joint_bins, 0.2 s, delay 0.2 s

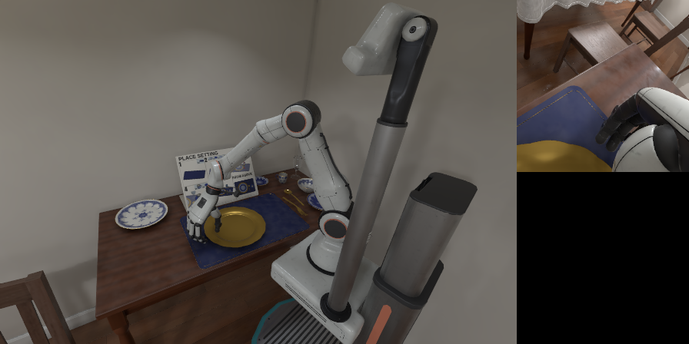R joints -19 23 113 24 50 -114, 498 241 45, 1 -20 -98, -4 98 -20, 50, tips 21 30 176, 29 102 178, 6 102 178, -18 103 173, -39 106 155. Torso joints 453. Base. Camera -213 643 770, 65 -61 -46, -67 -74 4

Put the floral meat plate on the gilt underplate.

127 131 115 126 129 142 124 128 128 128 128 128 128 128 128 128 128 128 128 128 128 128 128 128 128 128
